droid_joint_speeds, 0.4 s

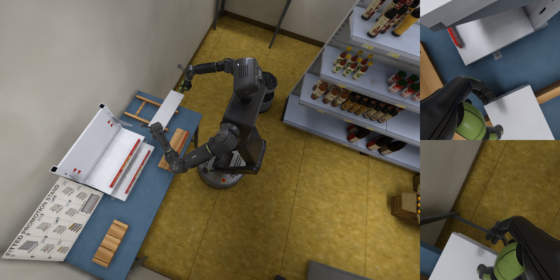R joints 46 45 -60 77 66 -63 127, 550 -248 66, 27 72 -63, -1 -66 -75, 45, tips 15 17 124, 24 77 125, 7 78 125, -10 40 66, -21 39 60. L joints 45 37 -57 86 56 -74 139, 541 161 94, 26 -72 -65, 0 -67 74, 46, tips 15 -16 125, 24 -78 126, 6 -77 126, -10 -40 66, -22 -40 59. Torso joints 451. Base. Camera 38 647 1394, 8 -40 -91, -93 -37 8

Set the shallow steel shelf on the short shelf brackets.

[0.02, 0.00, -0.02, 0.05, -0.04, -0.06, 0.04, 0.53, 0.000, 0.000, 0.000, 0.000, 0.000, 0.000, 0.000, 0.000, 0.000, 0.000, 0.000, 0.000, 0.000, 0.000, 0.000, 0.00, 0.00, 0.00, 0.00, 0.00, 0.00, 0.00, 0.52, 0.000, 0.000, 0.000, 0.000, 0.000, 0.000, 0.000, 0.000, 0.000, 0.000, 0.000, 0.000, 0.000, 0.000, 0.000, 0.000, 0.000, 0.000, 0.000]
